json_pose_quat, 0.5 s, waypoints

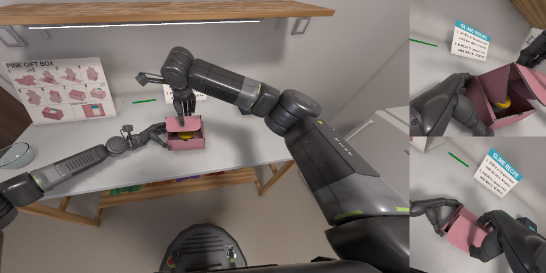R 509 53 968, -28 0 -96, 96 1 -28, 63, tips 15 20 123, 21 96 126, 4 102 125, -13 95 122, -28 95 106. L 538 125 842, 1 -89 -45, -100 -1 0, 96, tips 16 18 120, 21 -112 119, 4 -108 125, -12 -108 121, -28 -105 102. Base. Head -4 45. Camera 112 -3 1335, 64 -5 -77, -7 -100 1
{"right": {"position": [0.509, 0.053, 0.968], "rotation": [0.100, -0.696, -0.704, 0.099], "gripper": 0.063, "thumb": [0.015, 0.020, 0.123], "index": [0.021, 0.096, 0.126], "middle": [0.004, 0.102, 0.125], "ring": [-0.013, 0.095, 0.122], "little": [-0.028, 0.095, 0.106]}, "left": {"position": [0.538, 0.125, 0.842], "rotation": [0.365, 0.606, -0.600, 0.373], "gripper": 0.096, "thumb": [0.016, 0.018, 0.120], "index": [0.021, -0.112, 0.119], "middle": [0.004, -0.108, 0.125], "ring": [-0.012, -0.108, 0.121], "little": [-0.028, -0.105, 0.102]}, "base": [0.000, 0.000, 0.000], "head": [-0.068, 0.794]}

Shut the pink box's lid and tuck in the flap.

{"right": {"position": [0.513, 0.053, 0.964], "rotation": [0.101, -0.696, -0.704, 0.099], "gripper": 0.055, "thumb": [0.015, 0.024, 0.124], "index": [0.021, 0.091, 0.126], "middle": [0.004, 0.098, 0.125], "ring": [-0.013, 0.094, 0.122], "little": [-0.028, 0.094, 0.108]}, "left": {"position": [0.538, 0.125, 0.841], "rotation": [0.367, 0.608, -0.598, 0.371], "thumb": [0.014, 0.011, 0.121], "index": [0.021, -0.106, 0.121], "middle": [0.003, -0.099, 0.126], "ring": [-0.012, -0.102, 0.123]}, "head": [-0.067, 0.794]}
